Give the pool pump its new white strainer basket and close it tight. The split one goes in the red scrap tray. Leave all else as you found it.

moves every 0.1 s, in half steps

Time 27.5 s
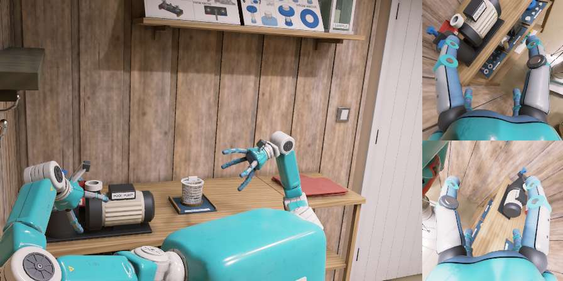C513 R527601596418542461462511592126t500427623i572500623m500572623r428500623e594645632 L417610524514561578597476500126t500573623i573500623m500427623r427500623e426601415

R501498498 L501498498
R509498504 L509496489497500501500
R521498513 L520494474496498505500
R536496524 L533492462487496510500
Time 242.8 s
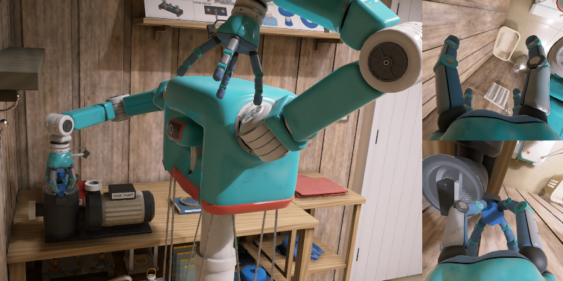C513 R384620578500600500475500403031t500477623i521500623m500522623r479500622e420561642 L505513441468591472508532595126t500573623i573500623m500427623r427500623e571495412

R504496502502612501500i470499482m500470482
R504496502500612500500t500522488
R504496502500612500500i470499481m500470481r528499483
R504496502501612498500
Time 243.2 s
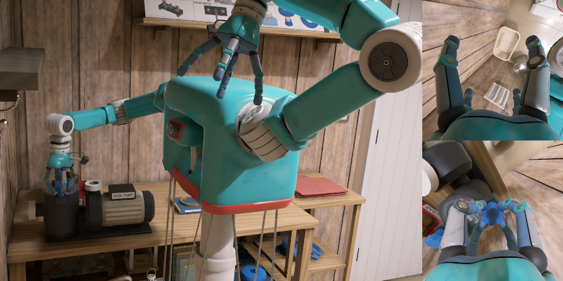C513 R384620579500600500411500454031t500477623i521500623m500522623r479500622e422565641 L505513441468591472508532595126t500573623i573500623m500427623r427500623e571495413

R504496502500612500500
R504496502502612501500
R504496502500612500500
R504496502500612500500
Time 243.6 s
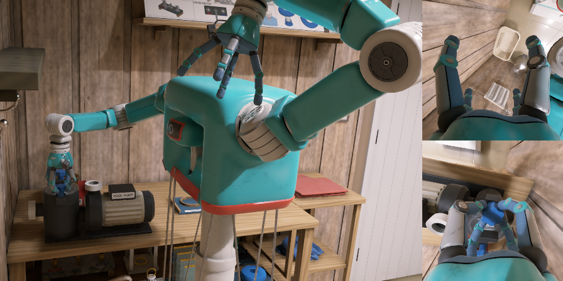C513 R384620579500600500403500525031t500477623i521500623m500522623r479500622e423569640 L505513441468591472508532595126t500573623i573500623m500427623r427500623e571495413

R504496502500612500500
R504496502500612500500
R504496502500612500500
R502496501500612500500
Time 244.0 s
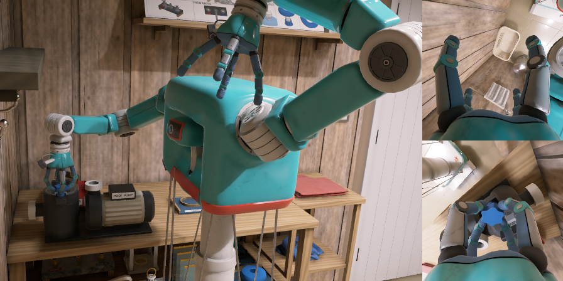C513 R384620579500600500462500593031t500477623i521500623m500521623r479500622e425575639 L505513441468591472508532595126t500573623i573500623m500427623r427500623e571495412

R502496501500588500500e505516493
R502494501500544500500
hold
hold
Rt500523488i469499481r528499484
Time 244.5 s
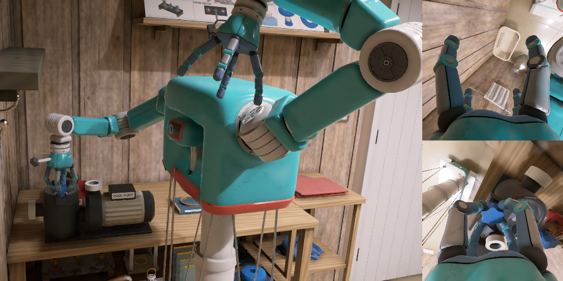C513 R384620579500600500490500599031t500477623i521500623m500521622r479500622e426577638 L505513441468591472508532595126t500573623i573500623m500427623r427500623e571495413

hold
Rt500518492i475499487m500476488r522499489
Rt500506498i491500497m500491497r508500497
Rt500499500i501500500m500501500r499500500
R502496501t500498500i502500500m500502500r498500500
R502494501t500497499i503500499m500503499r497500499
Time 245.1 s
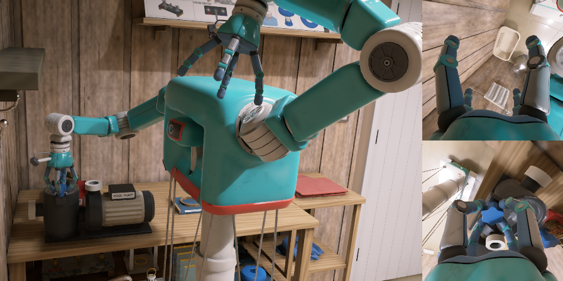C513 R384620579500600500490500600036t500475623i524500624m500524623r477500623e426577638 L505513441468591472508532595126t500573623i573500623m500427623r427500623e571495413

R502482501t500497499i503500499m500503499r497500499
R502466501500498500500t500489500i513500499m500512500r488500500
R502454501501480503500t500487500i515500500m500515500r485500501e490472509
R504448502501460507500e487450521
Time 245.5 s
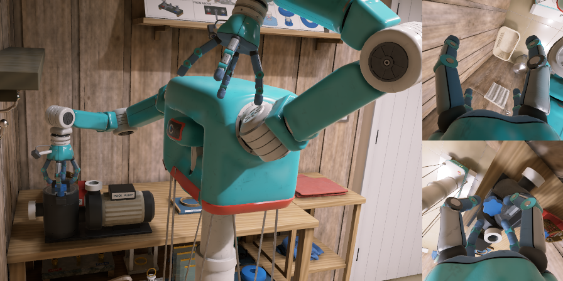C513 R384612579498600500481500598058t500463623i536500623m500535623r466500623e424573639 L505513441468591472508532595126t500573623i573500623m500427623r427500623e571495413

R508452501501442513500t500495500i506500500m500507500e495450528
R513458501501428518500e504458532
R516462502503424519500r498500500
R518464503506428518500
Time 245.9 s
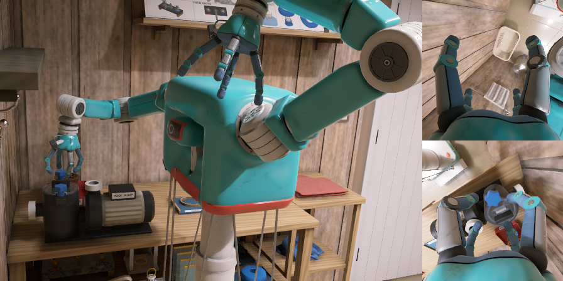C513 R386604579486599498435492575065t500460623i539500623m500539623r461500623e424563645 L505513441468591472508532595126t500573623i573500623m500427623r427500623e571495412

R518470503506444511500
R516476504505464504500
R510486502502482501500
hold
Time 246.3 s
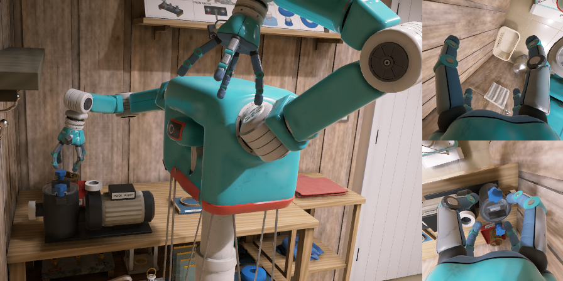C513 R389600580482598497419487557066t500460623i539500623m500539623r461500623e425559648 L505513441468591472508532595126t500573623i573500623m500427623r427500623e571495412

R500498500500500500500
R500498500
hold
hold
